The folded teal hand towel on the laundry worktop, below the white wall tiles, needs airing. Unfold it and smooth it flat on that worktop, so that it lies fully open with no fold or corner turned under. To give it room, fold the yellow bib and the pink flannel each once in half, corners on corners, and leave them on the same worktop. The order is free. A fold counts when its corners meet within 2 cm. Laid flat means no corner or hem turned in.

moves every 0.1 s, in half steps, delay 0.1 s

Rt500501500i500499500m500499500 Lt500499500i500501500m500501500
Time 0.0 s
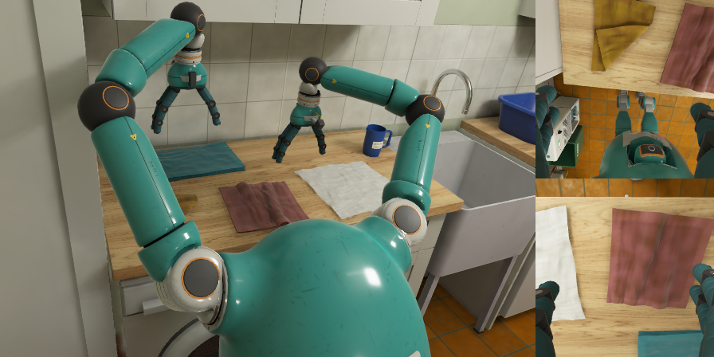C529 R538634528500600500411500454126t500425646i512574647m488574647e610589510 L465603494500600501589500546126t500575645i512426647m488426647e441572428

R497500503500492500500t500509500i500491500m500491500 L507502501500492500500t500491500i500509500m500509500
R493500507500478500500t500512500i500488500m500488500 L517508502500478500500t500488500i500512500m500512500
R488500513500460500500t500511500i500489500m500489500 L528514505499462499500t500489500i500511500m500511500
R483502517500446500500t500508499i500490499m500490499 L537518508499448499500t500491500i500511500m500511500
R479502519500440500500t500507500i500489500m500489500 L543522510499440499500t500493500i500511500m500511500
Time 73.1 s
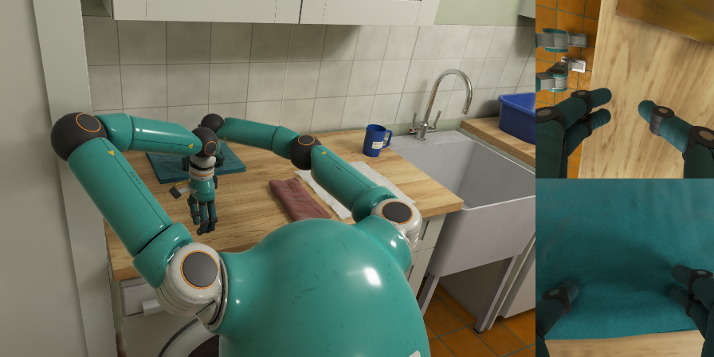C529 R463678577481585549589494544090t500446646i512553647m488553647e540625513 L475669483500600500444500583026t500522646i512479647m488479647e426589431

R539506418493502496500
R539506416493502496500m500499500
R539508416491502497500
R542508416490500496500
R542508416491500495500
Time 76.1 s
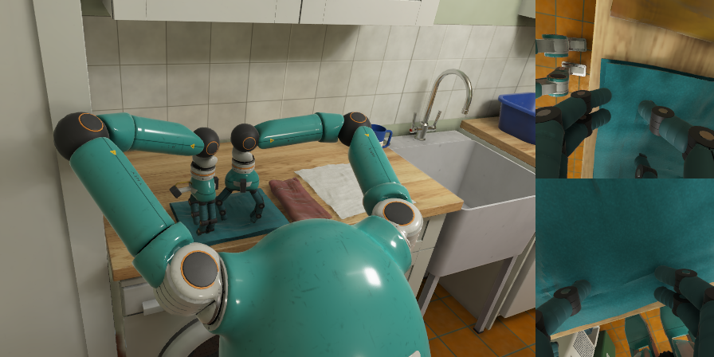C529 R500672501501600498600499508060t500458646i512535647m488535647e571609523 L475669484498600499448500585026t500522646i512479647m488479647e427589432

R523492508503554500500t500512500i500488500m500488500e523480497 L500502500497506503500
R527492509500554500500t500512500i500495500m500495500 L500502500
R531494511500554500500t500512500i500495500m500495500 L501502501499504501500
R534496511500554500500t500501500m500498500 L500502503499506501500
R537498513500554500500t500504499i500493499m500494499 L501502501499506501500
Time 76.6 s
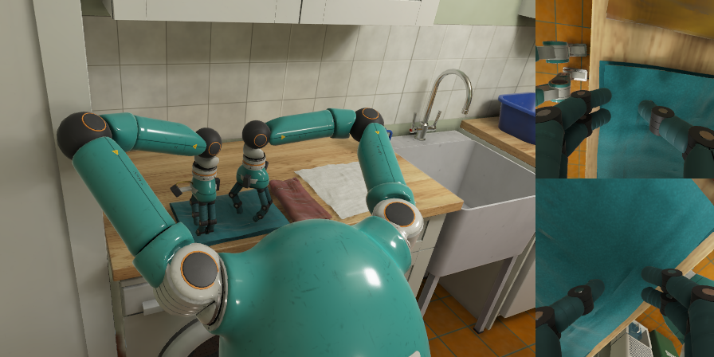C529 R507671503501600499593499463036t500471646i512524647m488524647e578606522 L475669484496600498452500588026t500522646i512479647m488479647e428590434

R541498515500554500500t500502500i500499500m500499500 L500502500500504503500
R546498516500554500500t500506499i500497499m500498499 L500502500
R547498514500552500500t500502500i500501500m500501500e548488493 L500502500499502501500
R546498516500548500500t500501500i500499500m500499500 L500502500499504501500
R540500513501540499500t500504499i500496499m500496499
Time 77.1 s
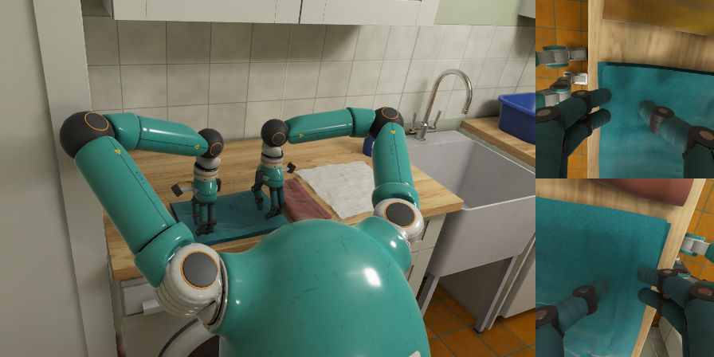C529 R519670508500600499560499420027t500476645i512520646m488521646e591603522 L476670484494600497455500589026t500522646i512479647m488479647e429590435

R531500511501530499500t500501500i500499500m500500501 L499502501500502500500
R520500508500518500500t500505499i500497499m500497499 L499500501500502500500
R509500503500508500500t500500501i500503501m500502501
L500500500
R500500500
